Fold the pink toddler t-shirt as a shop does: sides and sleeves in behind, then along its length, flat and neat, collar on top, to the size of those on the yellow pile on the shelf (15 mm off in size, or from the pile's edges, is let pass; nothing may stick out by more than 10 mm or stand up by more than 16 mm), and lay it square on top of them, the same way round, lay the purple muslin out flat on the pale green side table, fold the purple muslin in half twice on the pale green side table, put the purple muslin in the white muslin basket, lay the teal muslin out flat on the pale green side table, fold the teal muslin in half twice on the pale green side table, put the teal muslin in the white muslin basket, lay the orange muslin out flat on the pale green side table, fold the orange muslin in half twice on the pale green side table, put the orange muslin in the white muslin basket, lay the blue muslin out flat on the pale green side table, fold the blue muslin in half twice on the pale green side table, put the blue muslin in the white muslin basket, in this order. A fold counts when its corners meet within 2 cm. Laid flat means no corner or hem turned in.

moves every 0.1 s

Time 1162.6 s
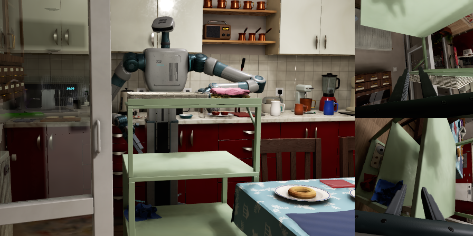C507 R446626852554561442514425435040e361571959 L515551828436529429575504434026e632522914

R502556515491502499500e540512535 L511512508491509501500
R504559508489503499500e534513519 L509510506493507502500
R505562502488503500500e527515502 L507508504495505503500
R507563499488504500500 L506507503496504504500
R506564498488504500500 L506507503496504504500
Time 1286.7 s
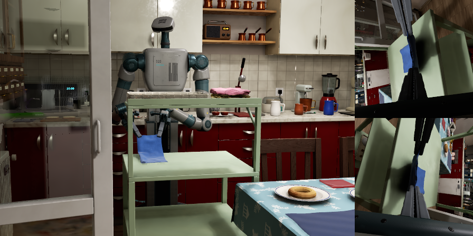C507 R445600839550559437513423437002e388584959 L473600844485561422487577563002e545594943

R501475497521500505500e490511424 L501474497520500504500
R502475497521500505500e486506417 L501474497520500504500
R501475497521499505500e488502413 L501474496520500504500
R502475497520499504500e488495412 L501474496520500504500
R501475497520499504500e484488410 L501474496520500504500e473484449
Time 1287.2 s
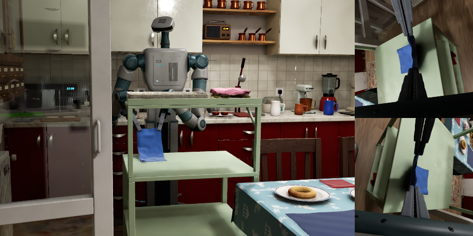C507 R445590837546577456516444418002e384587928 L473590842480579442483556581002e533591927

R502475497520499505500e481480411 L501474497520500504500e482480444
R501478498518500504500e483478424 L495472496516502504500e513473430
R500482500513500503500e487481444 L493476498511502504500e551462417
R500486502509500502500e491485463 L501485502509501502500e578451412
R500487503507500502500e493488472 L507492506509499501500e568454431
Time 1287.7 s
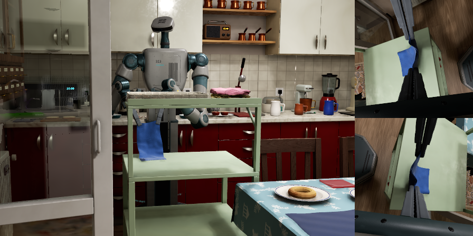C507 R445582836542587475519465408002e378581901 L471580841476588459482538591002e541579899

R501488503506500501500e494488475 L509494507509499501500e542466456
R500488503506499501500e494488476 L505492506508500502500e518478475
R499489504506499501500e494488477 L501490504507500501500e506486483
R500489503506499501500e496488477 L500489503506500501500e502487485
R501483503509500502500e491479467 L500484503510500502500e500483481
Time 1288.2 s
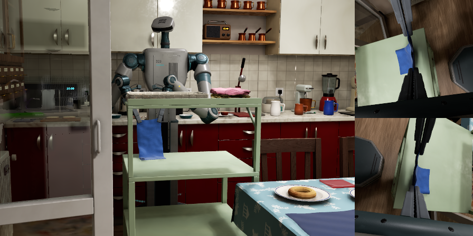C507 R445577837540590483520473406002e376576891 L473577842475592468481527594002e551569886

R501474505515500503500e481462449 L500475504515500503500e504471469
R500464506520500504500e474445436 L500465506520500504500e508460460
R499459507524500505500e473437434 L500459507523500505500e509454457
R497459510524500504500e478439443 L499458511523500505500e508456463
R497461516521500504500e483448457 L498461516521500505500e506462471
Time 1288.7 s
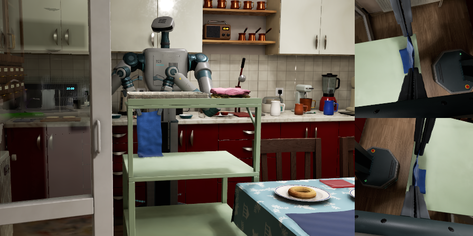C507 R445565838535593506520499402002e367557869 L472565844471595492480502598002e553555872

R496464522519500504500e487457468 L497464522519500504500e506468477
R496465525517500504500e490463475 L496466525518500504500e506471480
R495472525516500503500e489468482 L496472525516500503500e508475484
R495482525513500502500e484473491 L496483525513500503500e512480489
R496492525511500502500e480476499 L496492526510500502500e514484493
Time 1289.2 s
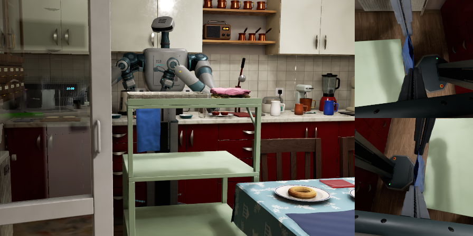C507 R443553847530591528520522405002e362541859 L471553853466593514480478595002e556543864

R496496526509500501500e478477503 L496497527509500502500e516487495
R497501523507500501500e478479505 L497502523507500502500e517488497
R498508516e479482507 L498508516e519488498
R499515509501500500500e481484508 L500515509501500501500e521488499
R500519504499500500500e482486508 L500518505e520487499
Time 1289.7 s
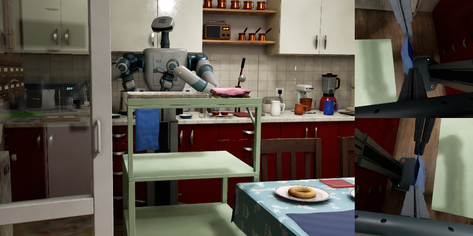C507 R442555854529589536520531407002e353533861 L469555860464591522481470593002e563538862

R500519501497500499500e486490508 L502520501498500500500e518490499
R501519497496500499500e490496507 L502519497496500499500
R502518494495500499500 L503519493495500499500
R503518492494500499500 L503518491494500499500
R503515493494500499500 L503515492495500499500
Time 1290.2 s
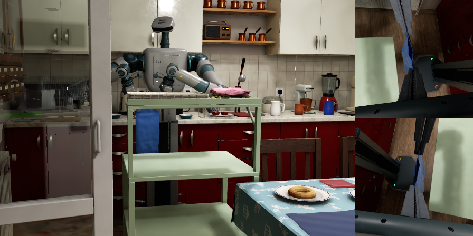C507 R442563853530590531520526406002e349531864 L470563859465592518480474595002e568536863

R502510496
L501504499498500500500
hold
R501499501
hold
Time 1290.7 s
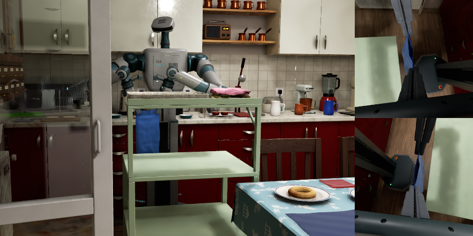C507 R442565851531591528520523405002e349532865 L470565857466593515480477595002e569537863

hold
hold
L501499502
hold
hold
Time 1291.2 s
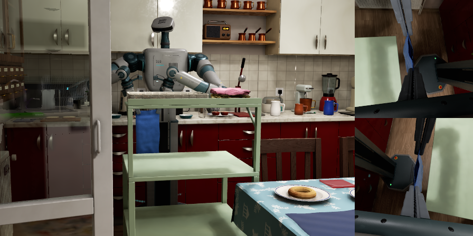C507 R442565851531591528520523405002e349532865 L470565857466593515480477595002e569537864

R503503491498500500500 L503502491497500500500
R505507480496500499500 L506506481495500499500
R507510472494500499500 L508510472493500499500
R508512468492501499500 L508512468493500499500
R508512468492501499500 L508512468493500499500
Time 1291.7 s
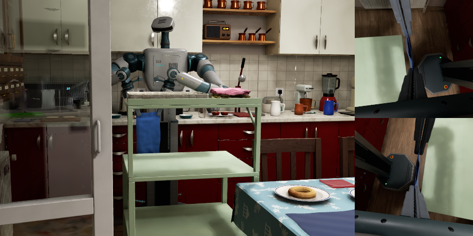C507 R444568844532592524520518404002e351534864 L472568850467594510480483597002e570537864

R507512468492501499500 L508512468492500499500
R507513469492500498500 L508513469492500498500
R507515469492500498500 L508515469491500498500
R507517469491500498500 L507516468492500498500
R507518469492500499500 L507517469492500499500
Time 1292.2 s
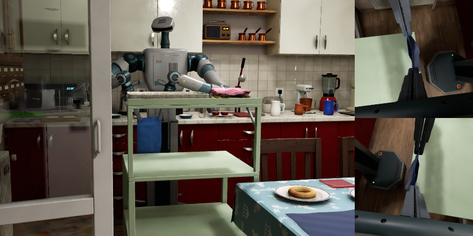C507 R446574830534593514520507402002e354536863 L474574836469595500480493598002e571536864

R507518469492500499500 L508518469492500499500
R508517469492500499500 L508518469491499499500
R508517469491501498500 L508517469491499498500
R507517469491501498500 L507517469491499498500
R507517469490500498500 L507517469491500498500
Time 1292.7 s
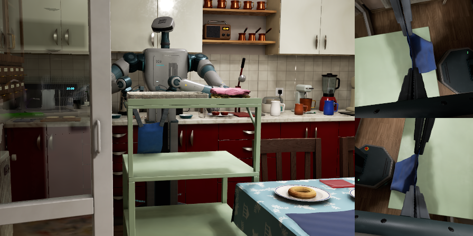C507 R449582817536593504520496402002e357540862 L477582823471595490480504598002e572537864

R507517469490500498500 L507517469490500498500
R507517469489500498500 L508517469489500498500
R507517469489501498500 L508517469489500498500
R507517469488500498500 L508517469489500498500
R507517469489500498500 L507517469489500498500
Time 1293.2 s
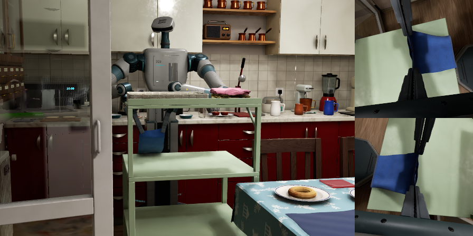C507 R452589804539592491520482404002e360543862 L480589810474594477481518596002e572538865

R508517469489500498500 L507517469488500498500
R507516469489501498500 L507516469488500498500
R507514471487501498500 L507515471488500498500
R506512473487500498500 L507512473487500498500
R506511475486500497500 L506511475486500498500
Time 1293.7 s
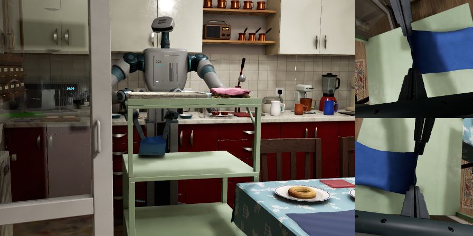C507 R454596792541588477519467408002e363547863 L482596798476590463481534592002e571541866

R506511476486500497500 L506510476486500497500
R506510476486500497500 L506511476486500497500
R505510477487500497500 L506510477487500497500
R504507484490500498500 L504507484
R502503493 L503503493494500499500
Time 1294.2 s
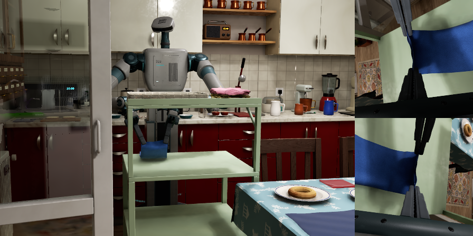C507 R456601782545581462518450415002e364551866 L484600788479583447483550585002e570544868

R500501508496501499500 L500501508496500500500
R497500520495501499500 L497500521495500500500
R495500529494500499500 L495501529494499499500
R494500532494500499500 L494500532494499499500
R494501532494500499500 L494501532494500499500
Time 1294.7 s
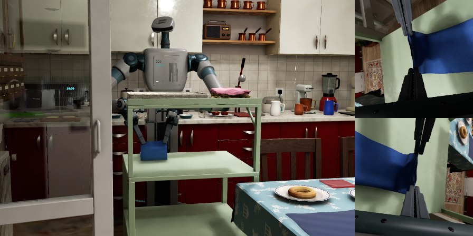C507 R455601789545578456517444419002e359553873 L483601795480579442483556581002e572549872

R495502532494500499500 L494502532494500499500
R495504532493500499500 L495505532493500498500
R495506532493500498500 L495507532493500498500
R494508532493500498500 L495508531493500498500e500516515
R494509532493499498500 L494509531493500499500
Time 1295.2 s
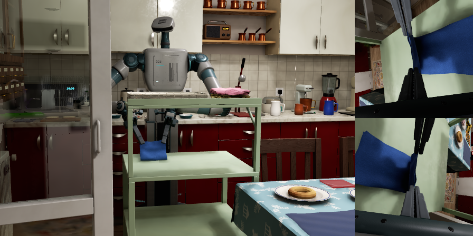C507 R452604801547572449515437424002e352556885 L481603807482574435485563576002e573556879

R495510532493500499500 L494510531493500499500
R495510531493500499500 L494511531493500499500
R495512531492500499500e493512540 L494512531493500499500
R495513531492500498500e496515546 L494513531492500498500
R495515531492500498500e502521554 L494515531492500498500
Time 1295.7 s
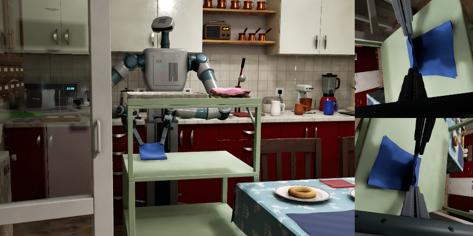C507 R450608813548566442514429431002e348559901 L478608819483567428486571569002e572564886

R495515530493500499500e510527561 L494515531492500498500
R496511522495500499500e512523549 L496511522
hold
L500502505
hold
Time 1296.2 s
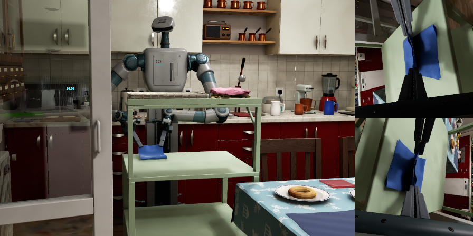C507 R449613821550561439513425436002e351566917 L476612827484562423487576564002e570569892

hold
hold
R501501505498500500500e507507511 L502501503498501501500
R502503508497501500500e513514522 L503504505
R503506511497501500500e519519531 L504506506497502502500
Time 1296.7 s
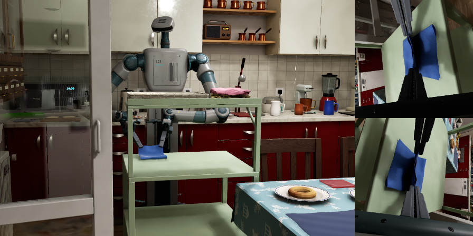C507 R448613822550561438513424436002e352568920 L476613827484562423487576564002e571569893

R503506512496501500500e522520534 L504507507496502502500
R503507512e523518534 L504507507496503502500
R503507512496501500500e523516534 L504508507496503502500
R502507512496501500500e522514533 L503507507496503501500
R502507512495501500500e521512532 L502507508496502501500
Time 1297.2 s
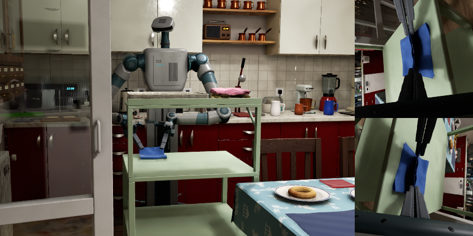C507 R450616826549558435512421440002e360575934 L478616830479557421487579560002e575571897

R501507512496501500500e520511531 L502507509496502501500
R502507512496501500500e519509530 L502507510496502501500
R501507512496501500500e518507528 L502507510495502500500
R501506511496500500500e516505526 L502506509495501500500
R501505509497500500500e511503519 L501504506
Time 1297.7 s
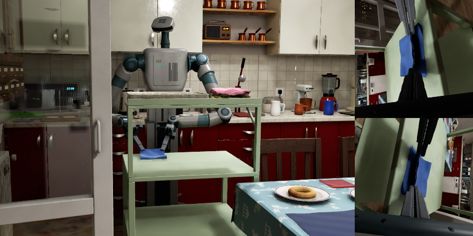C507 R450620831549554431512418444002e367578946 L478619833477552418488582556002e577573902

Re507502510
hold
L500500501
hold
hold
hold
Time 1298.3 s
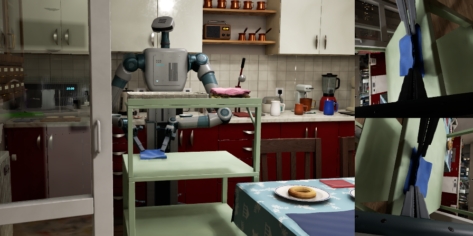C507 R450620832549553430512417445002e369579948 L478620834477551417488583555002e576573903

R500497500500500500512 L501498501500500500512
R500496500e504502502 L501496500
hold
hold
hold
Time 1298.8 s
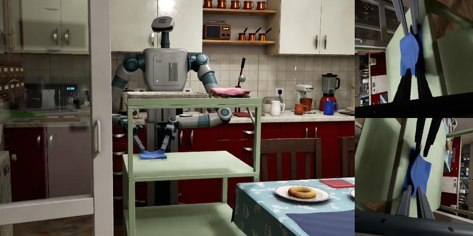C507 R450620831549553431512417445014e370579949 L478620834477551417488583555014e577573902

R501499501
hold
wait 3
R499498505499500499500 L501499505
R497498508e500498511 L502498510
R495497512e500497515 L502498514499499499500
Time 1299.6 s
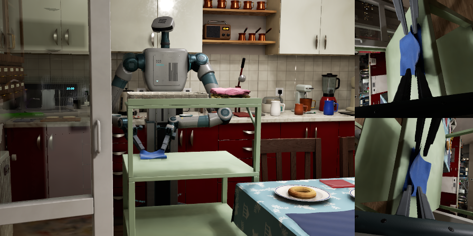C507 R450619833549552430511417446014e370579950 L479619835477551417488583555014e577573903

R495497513499499499500e501497517 L502497516
R494497513e500496516 L502497516
R494497512498499499500e499495516 L502497516
R494495514499499499500e497494514 L501496516500499499500
R495492514501499499500e495493513 L500493517501498499500
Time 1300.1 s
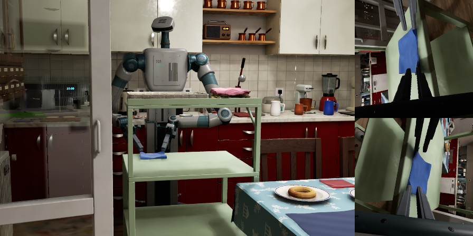C507 R447618838551551430511416447014e370577957 L479619841479551417489583554014e577575906

R495490515502498499500e493492511 L499490517
R495489515502498499500e493492510 L500489517502498499500
R495489516502498499500e492492511 L500489517
R495489515502498499500e493492510 L500489516502498499500
R497492511 L500492512
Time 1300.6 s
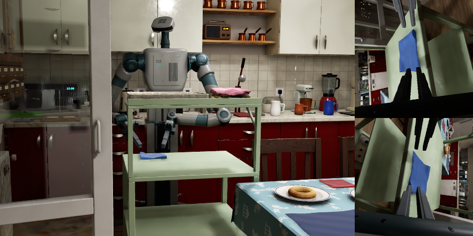C507 R445614844553552433511418444014e367574962 L479614848481553418489582556014e576577908

L500495507501499500500
R500498503 L500498503
hold
hold
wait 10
R500506504495500499540e505499510 L499506505494499499540
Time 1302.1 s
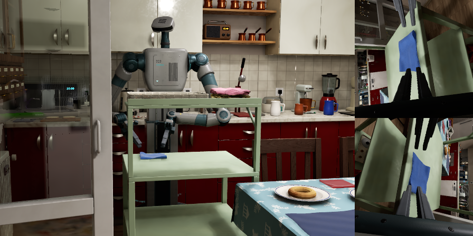C507 R445614844554552434511418444014e366573963 L479614849482554418488582556014e576577909

R500512507489500498540e509498519 L497514509489499497540
R500518510484501498540e508496523 L496520514484499496540
R500519511482501498533e502494517 L495521516483499496533
R500519511482502497500e494493506 L494521516482499496500
R500519509483502497500 L494521513482499496500
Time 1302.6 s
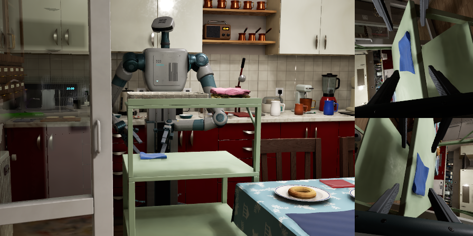C507 R445620848555537425508408461080e368571969 L477621853485538409491591540080e571582916

R501518500484502498500 L496520502484499496500
R504515490486501498500 L498517490486499497500e483506500
R507512482488501498500 L500515479488499497500
R509511477489501498500 L502514474489499497500
R511508475 L503511471
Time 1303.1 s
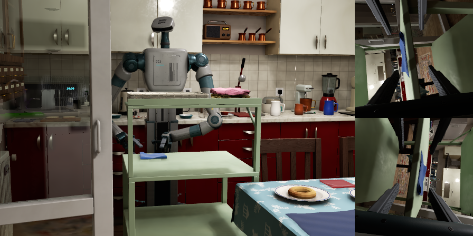C507 R446626844554520418504402479080e365573959 L476628849488519403496598520080e563585917

R511506474 L505508470
R510504473 L505506468499500500500
R509504474 L505506469e497493483
R507506480 L504505477
R504508489 L502503487
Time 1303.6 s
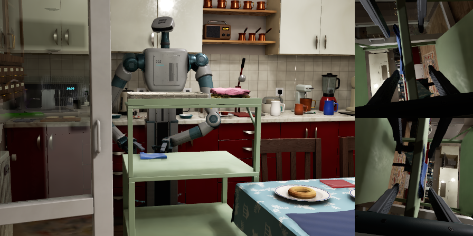C507 R450629833554516417503402483080e369578949 L478631836489516402497599517080e561583912

R502511497 L501503497
R501511501 L501502500
hold
L501501501
hold
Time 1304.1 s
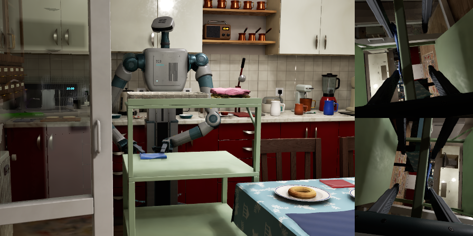C507 R450633832554517417503402483080e370579946 L478633835489516402497598517080e560583912

R500500501
hold
hold
R501499501
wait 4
R501501501499500500500 L500501501
R501503501 L500502501
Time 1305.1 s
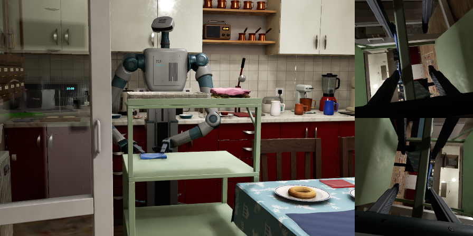C507 R451633832554516417504402483080e370579946 L478633835489517402497598517080e560583912

R501504500 L500503501
R501504500 L501503500
hold
R500502501 L501501501
hold
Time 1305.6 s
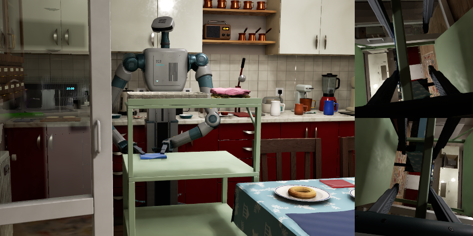C507 R451635832554516417503401483080e370580945 L478634835489516402497599517080e560583912

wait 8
R501500502 L500501501
R500501505 L500501504
R499500508 L499501508
R499500511 L498500512
R498500512 L498500514
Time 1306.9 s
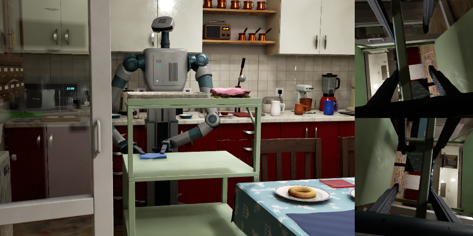C507 R450635833554516417503401484081e369579946 L478634837489516402497599517081e559584913

R498500512 L498500515
R498500512 L498500514
R498500512 L498500514
R498500512 L498501514
R498500512 L498501514
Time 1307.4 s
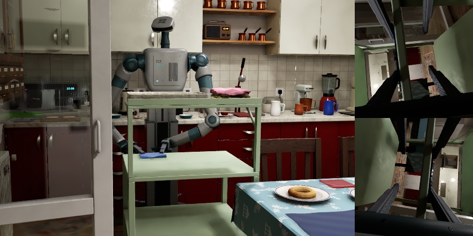C507 R449635838554516417503401483081e368578949 L477634842489516402497599517081e559585916

R498500512 L498501514
R498500512 L498500514e499502504
R498500512 L498500514e499502504
R498500512 L498500514e499502504
R498500512 L497500514e499502505
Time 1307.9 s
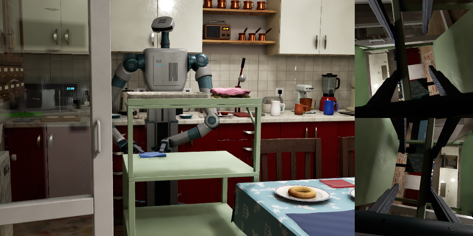C507 R449635842554516417503401483081e367577952 L476634847489516402497599517081e559586918

L498500511
R499499506
R500496503 L500496504
R500491503 L500491503
R500486503497500500500 L501486502497500500500
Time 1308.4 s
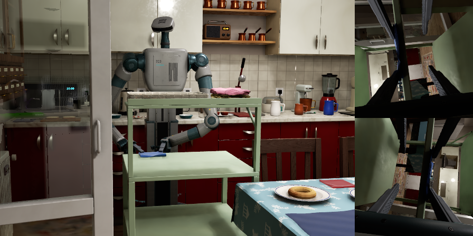C507 R448634844554516417504402483080e366576954 L475634849489517402497598517080e559586919

R500482503494500499500 L501483501493500499500
R500481503491500498500 L501482501490500498500
R500482503490500498500e494498493 L500483501490500498500
R500486502 L500487501493500499500
R500492501495500499500
